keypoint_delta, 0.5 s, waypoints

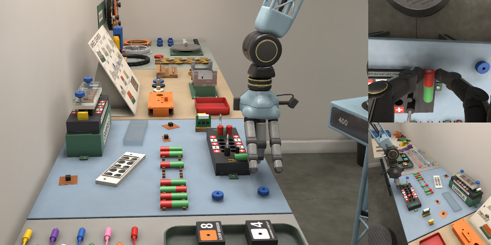R 192 501 1109, 0 100 -6, 5 -6 -100, 15, tips 0 -21 176, 30 118 163, 0 18 177, -30 120 161. Camera 558, 0 35 94, 100 0 0

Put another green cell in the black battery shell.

R500460500489500495489501504t500501499i500502498m500498500r500500500
